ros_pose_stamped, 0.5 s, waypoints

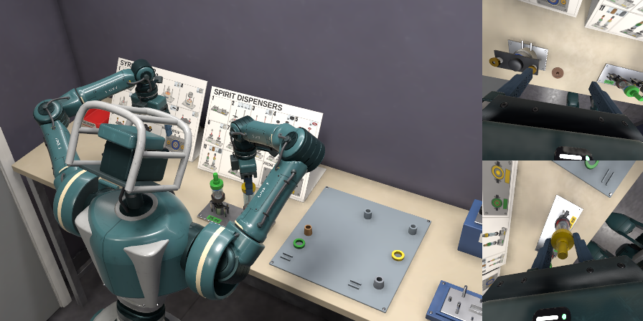R 424 -49 1055, 0 0 -100, -78 -63 0, 40. L 467 334 1121, 0 0 -100, 0 -100 0, 110. Base. Camera -631 -781 2175, 64 45 -62, 53 -85 -7
right_pose: {position: {x: 0.4237, y: -0.0487, z: 1.0551}, orientation: {x: -0.902, y: 0.431, z: 0.003, w: 0.001}}
right_gripper: {position: 0.0398}
left_pose: {position: {x: 0.4671, y: 0.3335, z: 1.1212}, orientation: {x: 1.000, y: 0.001, z: 0.000, w: 0.000}}
left_gripper: {position: 0.1100}
base: {forward: 0.0000, left: 0.0000, turn_left: 0.000}

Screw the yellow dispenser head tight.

right_pose: {position: {x: 0.4238, y: -0.0491, z: 1.0550}, orientation: {x: -0.897, y: 0.443, z: -0.001, w: -0.001}}
right_gripper: {position: 0.0538}
left_pose: {position: {x: 0.4669, y: 0.3333, z: 1.1214}, orientation: {x: 1.000, y: 0.001, z: 0.000, w: 0.000}}
